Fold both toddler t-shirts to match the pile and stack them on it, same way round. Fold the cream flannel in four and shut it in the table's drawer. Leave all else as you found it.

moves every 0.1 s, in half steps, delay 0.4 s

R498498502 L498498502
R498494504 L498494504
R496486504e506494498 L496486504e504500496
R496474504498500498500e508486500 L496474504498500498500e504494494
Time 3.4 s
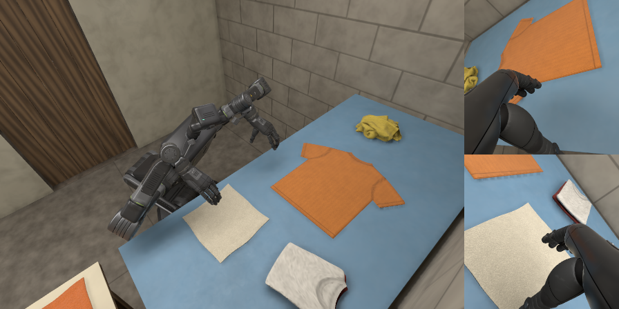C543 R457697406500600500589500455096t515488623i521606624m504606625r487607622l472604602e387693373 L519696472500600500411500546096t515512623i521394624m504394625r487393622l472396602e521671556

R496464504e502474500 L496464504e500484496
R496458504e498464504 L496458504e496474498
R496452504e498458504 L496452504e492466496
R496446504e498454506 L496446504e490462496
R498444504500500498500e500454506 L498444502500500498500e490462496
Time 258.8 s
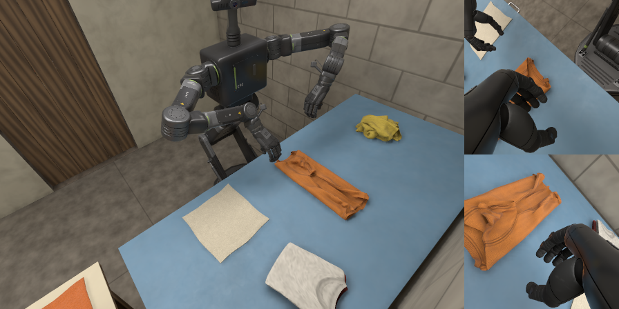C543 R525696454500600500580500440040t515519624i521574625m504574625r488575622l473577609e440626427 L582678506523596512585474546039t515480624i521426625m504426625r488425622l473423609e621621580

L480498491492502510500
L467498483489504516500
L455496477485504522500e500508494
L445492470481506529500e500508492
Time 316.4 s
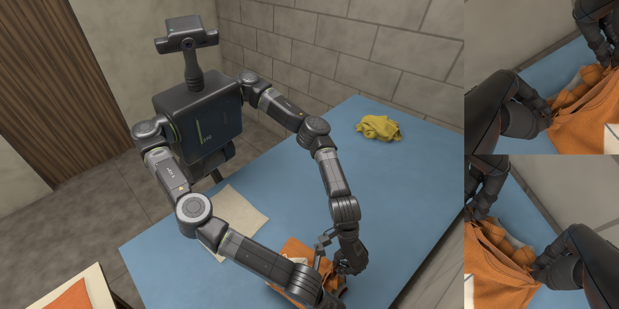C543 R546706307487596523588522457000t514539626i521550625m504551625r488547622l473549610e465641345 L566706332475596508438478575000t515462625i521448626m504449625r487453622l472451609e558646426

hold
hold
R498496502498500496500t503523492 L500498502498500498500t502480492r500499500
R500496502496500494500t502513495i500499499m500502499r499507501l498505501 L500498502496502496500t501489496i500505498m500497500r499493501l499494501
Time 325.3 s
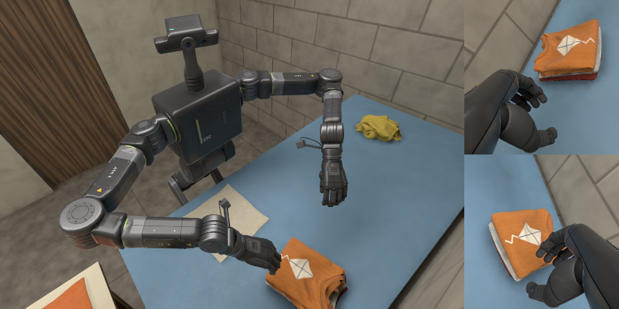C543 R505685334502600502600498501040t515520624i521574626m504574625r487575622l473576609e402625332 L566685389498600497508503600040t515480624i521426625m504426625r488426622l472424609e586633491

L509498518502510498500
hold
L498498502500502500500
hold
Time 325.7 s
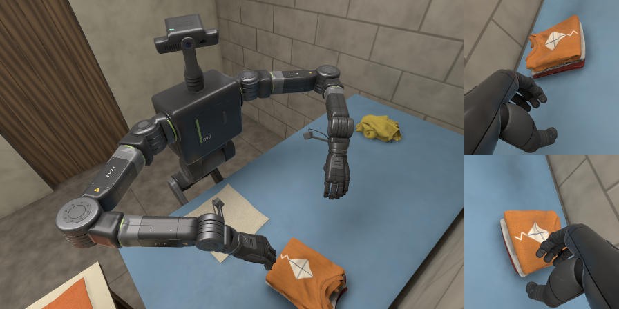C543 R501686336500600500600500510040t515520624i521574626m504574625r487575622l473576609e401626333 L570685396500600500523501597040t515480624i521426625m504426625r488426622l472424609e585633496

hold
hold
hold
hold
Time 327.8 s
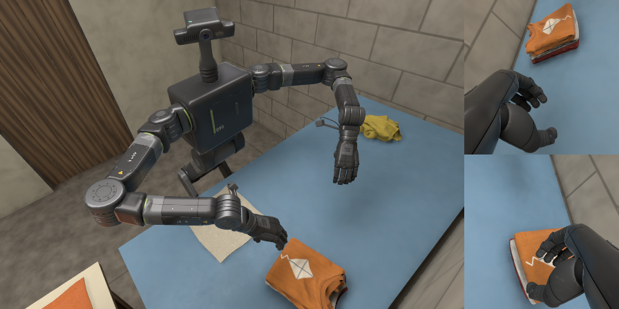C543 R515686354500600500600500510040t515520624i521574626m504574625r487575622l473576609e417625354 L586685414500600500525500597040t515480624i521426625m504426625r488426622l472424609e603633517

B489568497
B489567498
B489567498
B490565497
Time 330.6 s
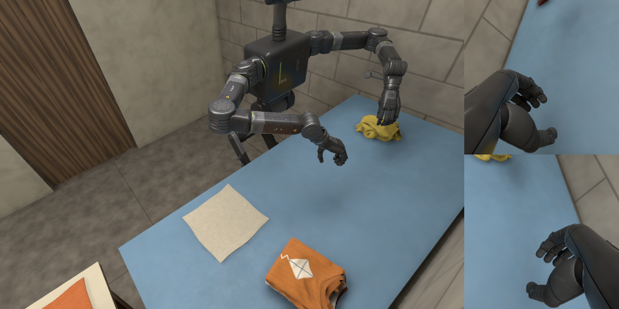C543 R581686432500600500600500507040t515520624i521574626m504574625r487575622l473576609e481626433 L653685490500600500528500596040t515480624i521426625m504426625r488426622l472424609e671633590

B498510499
B498510500
B498511500
B498511499
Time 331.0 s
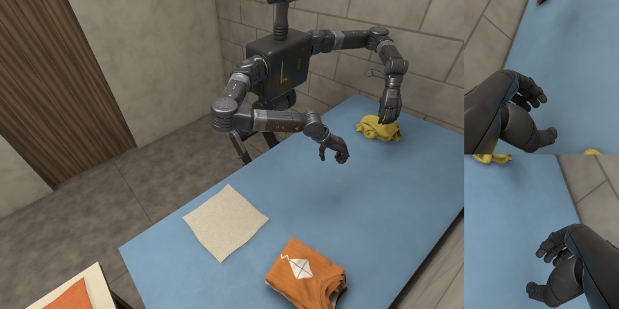C543 R584686435500600500600500507040t515520624i521574626m504574625r487575622l473576609e483626436 L656685493500600500528500596040t515480624i521426625m504426625r488426622l472424609e674633593

B499511499
B499510500
B498510500
B498510500
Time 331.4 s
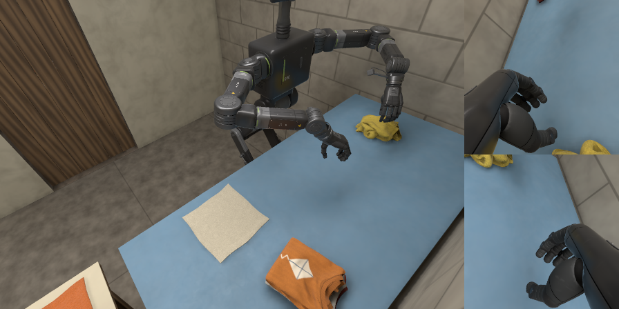C543 R586686438500600500600500507040t515520624i521574626m504574625r487575622l473576609e486626440 L658685496500600500528500596040t515480624i521426625m504426625r488426622l472424609e677633596

B498510499
B499510499
B499510500
B499509500
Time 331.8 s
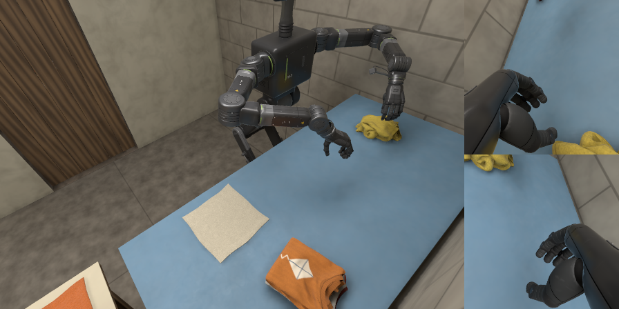C543 R589686441500600500600500506040t515520624i521574626m504574625r487575622l473576609e489626443 L662686499500600500529500596040t515480624i521426625m504426625r488426622l472424609e681633599

B498508500
B499507500
B499507500
B499506499
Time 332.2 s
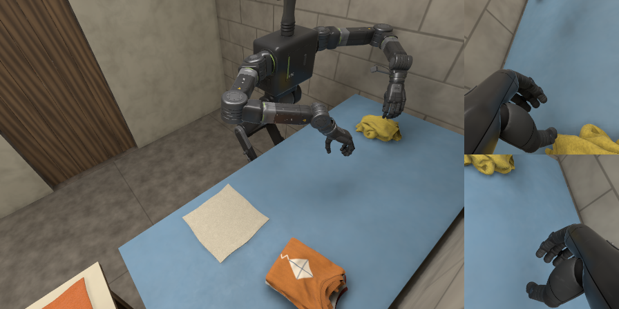C543 R593686445500600500600500506040t515520624i521574626m504574625r487575622l473576609e492626446 L665685503500600500529500596040t515480624i521426625m504426625r488426622l472424609e683633602

B499505499
B499505500
B499504500
B500503500
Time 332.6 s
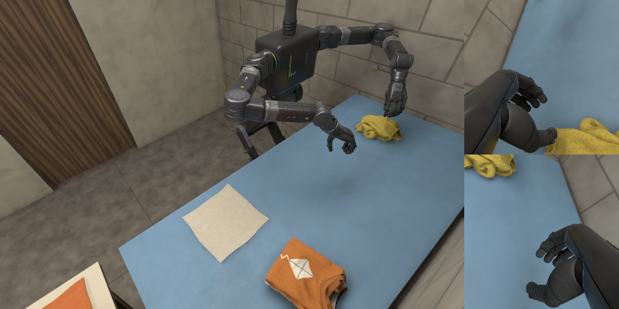C543 R594686447500600500600500506040t515520624i521574626m504574625r487575622l473576609e494626448 L666685504500600500529500596040t515480624i521426625m504426625r488426622l472424609e685633604

hold
hold
hold
hold
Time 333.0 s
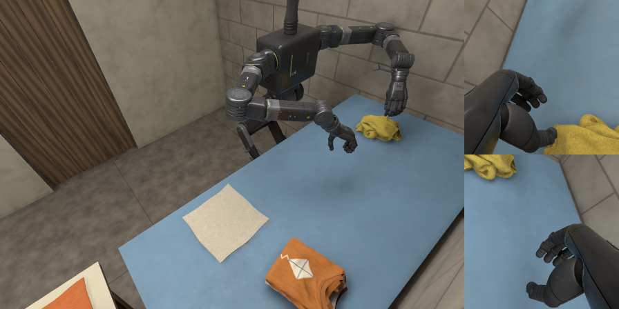C543 R595686448500600500600500506040t515520624i521574626m504574625r487575622l473576609e495626450 L668685506500600500529500596040t515480624i521426625m504426625r488426622l472424609e687633605

hold
hold
hold
hold
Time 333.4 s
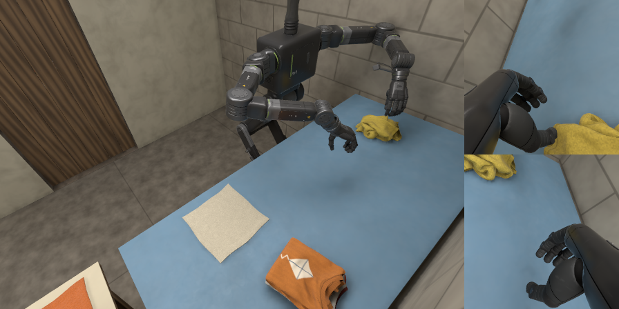C543 R596686448500600500600500506040t515520624i521574626m504574625r487575622l473576609e495626450 L668685506500600500529500596040t515480624i521426625m504426625r488426622l472424609e687633605

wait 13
B500498500
B499490500
B497479500
B495466500
B494455499
B493447499
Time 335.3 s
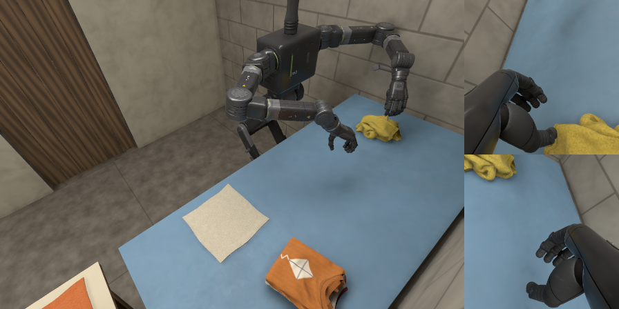C543 R595686448499600500600501506040t515520624i521574626m504574625r487575622l473576609e494626449 L668686506500600500529500596040t515480624i521426625m504426625r488426622l472424609e685633604

B492443499
B492440500
B493442500
B493447500
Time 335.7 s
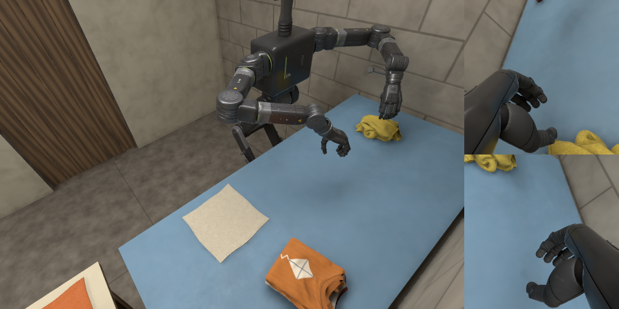C543 R581686440500600500600500506040t515520624i521574626m504574625r487575622l473576609e477626440 L654685497500600500529500596040t515480624i521426625m504426625r488426622l472424609e670633595

B494454499
B495463499
B496474500
B498488500
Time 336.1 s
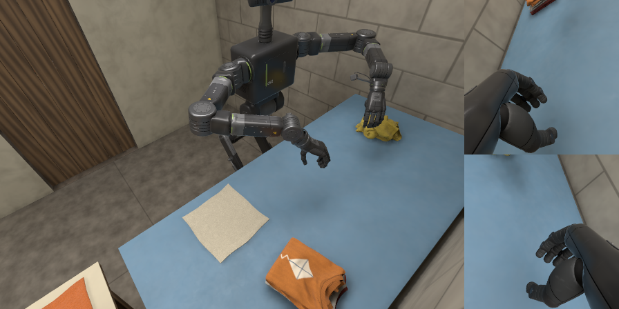C543 R557686425500600500600500506040t515520624i521574626m504574625r487575622l473576609e457625427 L629685482500600500529500596040t515480624i521426625m504426625r488426622l472424609e649633582

hold
hold
hold
hold
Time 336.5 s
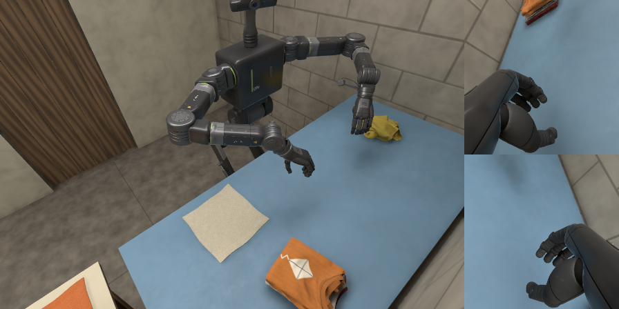C543 R546686419500600500600500506040t515520624i521574626m504574625r487575622l473576609e446625421 L619685476500600500529500596040t515480624i521426625m504426625r488426622l472424609e638633576

hold
hold
hold
hold
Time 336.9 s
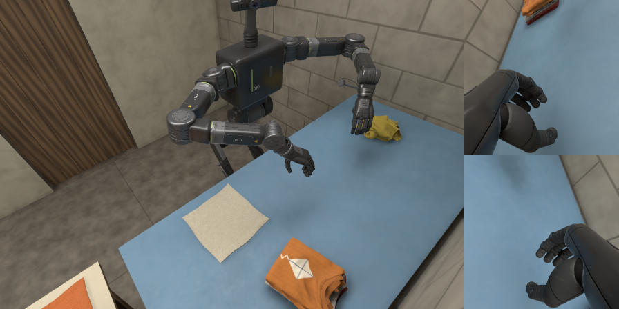C543 R548686420499600500600501506040t515520624i521574626m504574625r487575622l473576609e446626421 L620686477499600500529500596040t515480624i521426625m504426625r488426622l472424609e639633576

L510498516500494500500
L519498531500488500500
L527498545500484500500
L532500553500482500500
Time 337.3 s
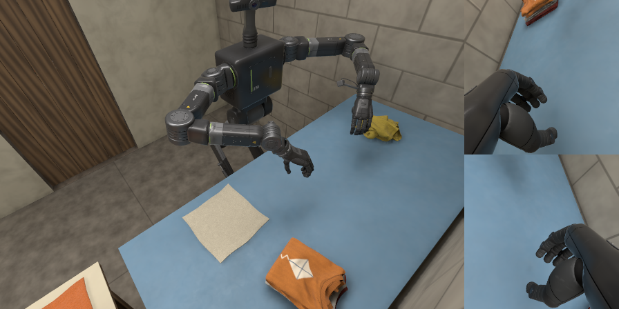C543 R547686419500600500600500506040t515520624i521574626m504574625r487575622l473576609e446626421 L619685477500600500529500596040t515480624i521426625m504426625r488426622l472424609e639633576

L538500559500478500500
L544502565500474500500
L546502571500472500500
L550502574500472500500
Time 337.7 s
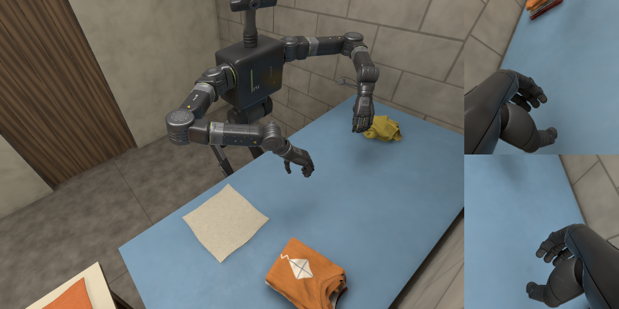C543 R547686419500600500600500506040t515520624i521574626m504574625r487575622l473576609e446626421 L624685484500600500520500598040t515480624i521426625m504426625r488426622l472424609e638633585

L552504578500470500500
L554504578500468500500
L557506580500468500500
L557506580500468500500
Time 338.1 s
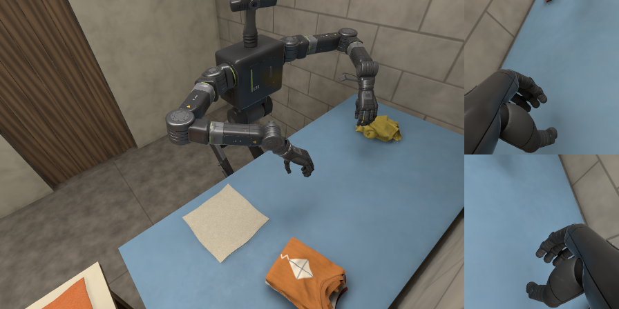C543 R547686419500600500600500506040t515520624i521574626m504574625r487575622l473576609e446626421 L634686497500600500501500600040t515480624i521426625m504426625r488426622l472424609e633631599

L557508580502468500500
L557508580502468500500
L554512576502468500500
L552514572500470498500
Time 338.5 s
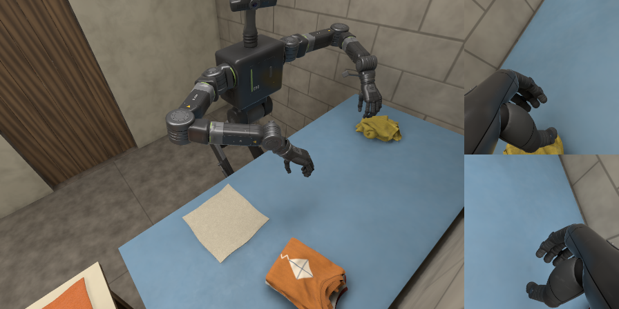C543 R547686419500600500600500506040t515520624i521574626m504574625r487575622l473576609e446626421 L644687511500600499483501598040t515480624i521426625m504426625r488426622l472424609e626629613

L548518569500472498500
L546518565500474500500e477498529
L542518557502476500500
L538514551500478500500
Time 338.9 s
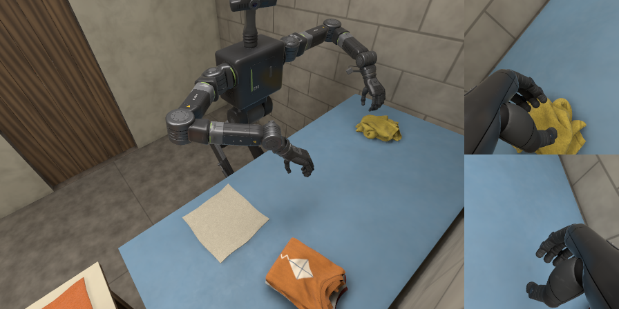C543 R547686420500600500600500506040t515520624i521574626m504574625r487575622l473576609e446626421 L655690526500600500461500592040t515480624i521426625m504426625r488426622l472424609e620626622

L531514543500480500500
L525510535500484500500
L515506520
hold
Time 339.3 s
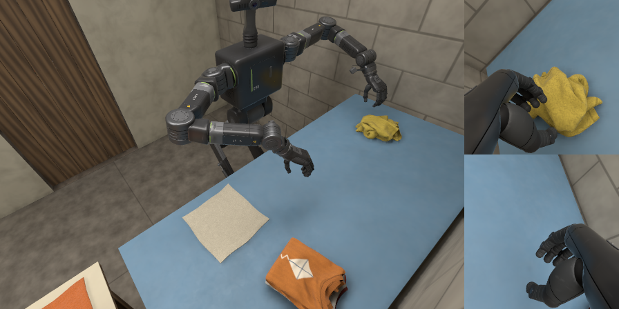C543 R547686420500600500600500506040t515520624i521574626m504574625r487575622l473576609e446626421 L664694539500600500446500584040t515480624i521426625m504426625r488426622l472424609e616626626

hold
hold
hold
hold
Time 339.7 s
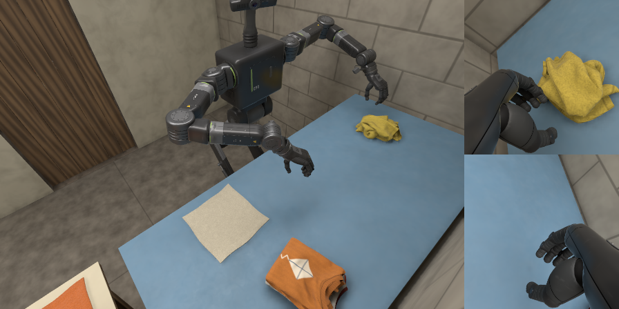C543 R547685420500600500600500506040t515520624i521574626m504574625r487575622l473576609e446626421 L669696545500600499438500579040t515480624i521426625m504426625r488426622l472424609e614625628

L498498496
L498498494
hold
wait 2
L502498498500494500500
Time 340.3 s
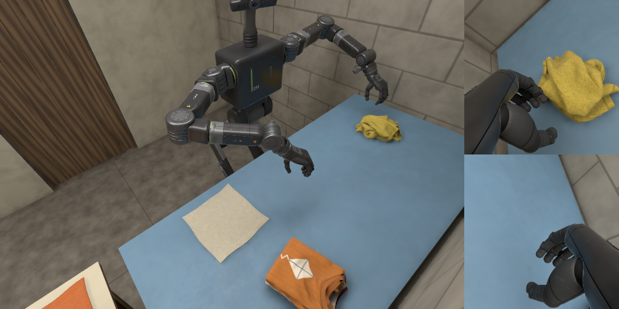C543 R547685420500600500600500506040t515520624i521574626m504574625r487575622l473576609e446626421 L669696544500600499439500579040t515480624i521426625m504426625r488426622l472424609e615625627

L508498496500488500500
L512500494500482500500
L516502494500480500500
L518502491500478498500
L520502491502476498500
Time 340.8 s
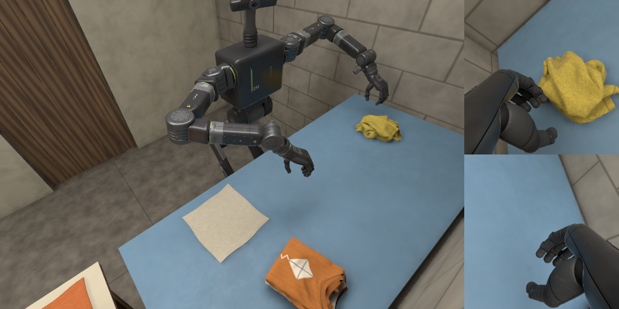C543 R547685420500600500600500506040t515520624i521574626m504574625r487575622l473576609e446626421 L670696544500600499436500577040t515480624i521426625m504426625r488426622l472424609e615625627

L520502491502472500500
L524502491500470500500
L526504489500468500500
L526504491500468498500
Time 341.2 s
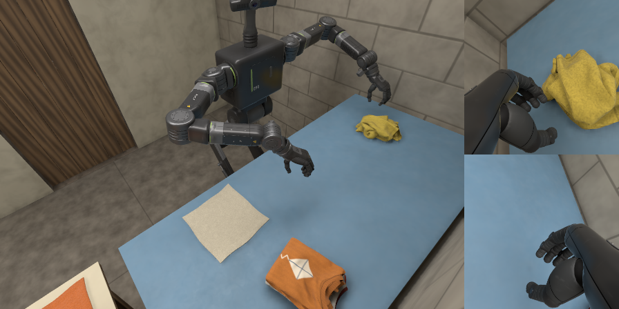C543 R547686420500600500600500506040t515520624i521574626m504574625r487575622l473576609e446626421 L673697542500600500425500566040t515480624i521426625m504426625r488426622l472424609e618626624

L526504489500466498500
L526504489500464500500
L528504489500464500500
L528504489502466500500
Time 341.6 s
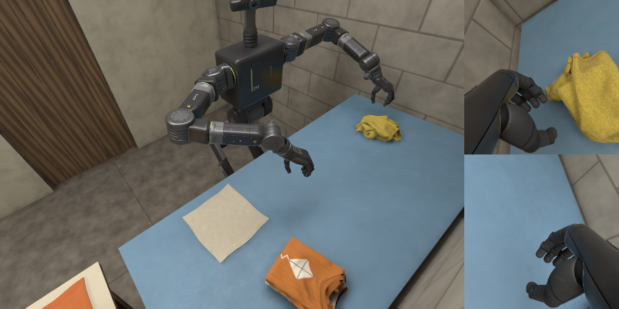C543 R547686420500600500600500506040t515520624i521574626m504574625r487575622l473576609e446626421 L678698541500600500413500549040t515480624i521426625m504426625r488426622l472424609e621628620

L528502489502466500500
L526502489500466500500
L526504489500466498500
L526504491502466498500
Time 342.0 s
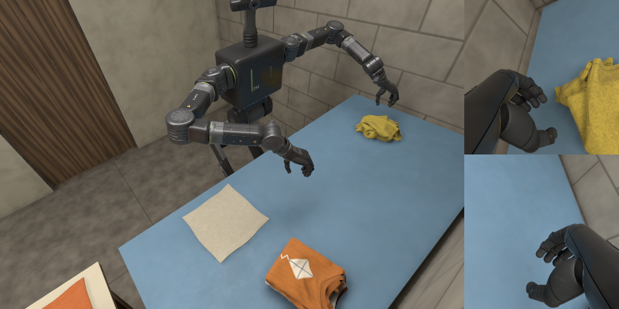C543 R547686420500600500600500506040t515520624i521574626m504574625r487575622l473576609e446626421 L684699539500600500404500526040t515480624i521426625m504426625r488426622l472424609e626630614

L524504489502468500500
L524502489500470500500
L522502491500472500500e519502459
L520502493500472498500
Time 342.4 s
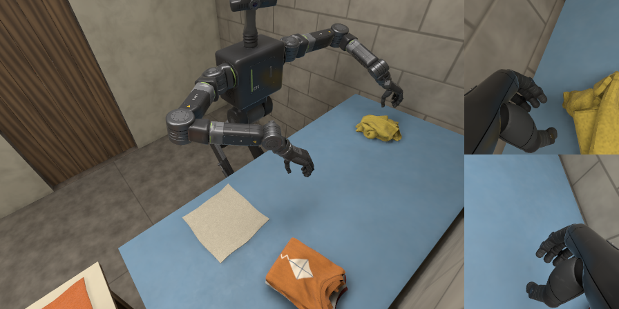C543 R547686419500600500600500506040t515520624i521574626m504574625r487575622l473576609e446626421 L690700537500600500400500503040t515480624i521426625m504426625r488426622l472424609e630632607

L518500493500476498500
L514502494500478500500
L512500494500482500500
L510500496500486500500
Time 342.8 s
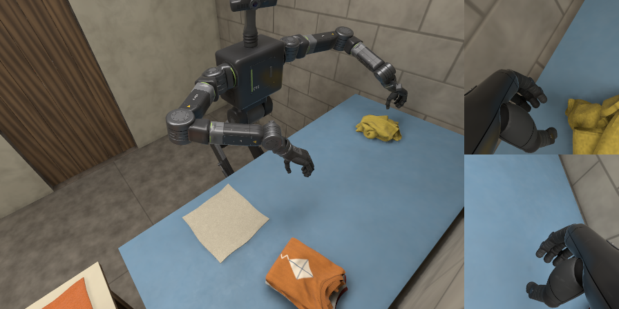C543 R547686419500600500600500506040t515520624i521574626m504574625r487575622l473576609e446625421 L694701535500600500401500483040t515480624i521426625m504426625r488426622l472424609e633633599

L506498498500492500500
hold
hold
hold
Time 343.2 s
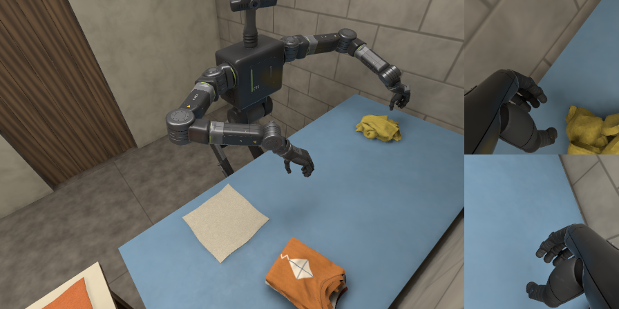C543 R547686419500600500600500506040t515520624i521574626m504574625r487575622l473576609e446625421 L697702534500600500405500470040t515480624i521426625m504426625r488426622l472424609e635634594

hold
hold
L498496502
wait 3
L498504500500496498500t500499500i500502500m500502500r500504500l500504500
L500512498500494498500t500494499
L500522496500494500500t500497500m500502500r500502500l500502500
L502526496500492500500t500497500i500501500r500501500l500501500
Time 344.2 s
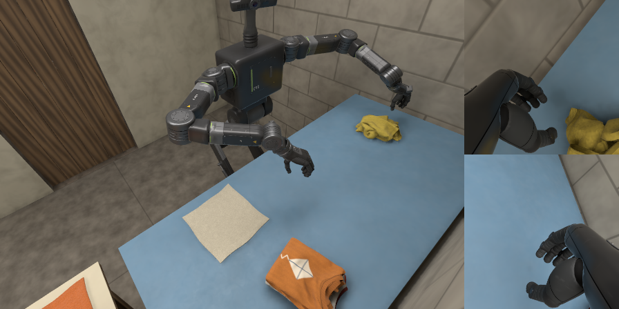C543 R547686419500600500600500506040t515520624i521574626m504574625r487575622l473576609e446625421 L698702534500600500405500469040t515480624i521426625m504426625r488426622l472424609e635634593

L502530496500490500500t500492499i500505499m500503499
L502532494500490500500t500499500i500501500m500501500
L502532494500490500500t500494499i500504500m500503500
L502534494500490500500t500504501i500500501m499501501
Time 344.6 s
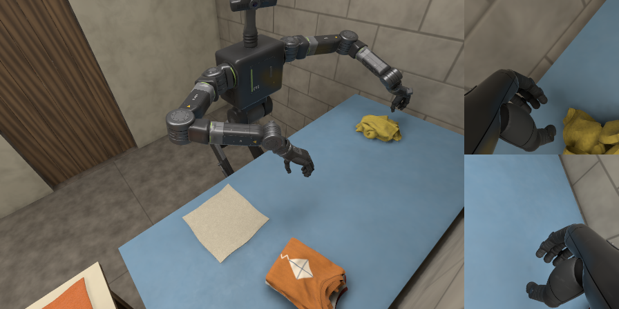C543 R547686419500600500600500506040t515520624i521574626m504574625r487575622l473576609e446625421 L698707533500600500407500464033t515476624i521428625m505428625r488429622l472427609e636636591

L504534494500488498500m499501500
L502534494500488498500i500499500
L502530494500490500500
L502528496500492500500
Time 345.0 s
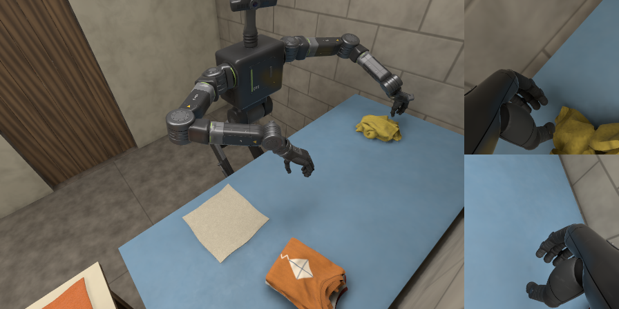C543 R547686419500600500600500506040t515520624i521574626m504574625r487575622l473576609e446625421 L699714532500600500409500458028t515473624i521431626m504430626r488429622l472427609e637639586

L502522496500492500500
L500516498
L498508498500496500500
hold
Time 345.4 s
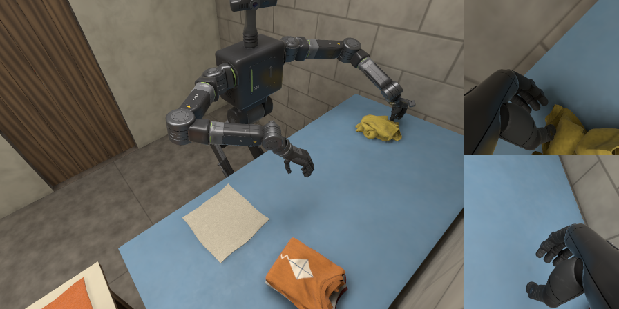C543 R547686419500600500600500506040t515520624i521574626m504574625r487575622l473576609e446625421 L700720531500600500412500452031t515476625i521430625m504430625r488429622l472427609e637642581

hold
hold
Lt499500500
L498498502
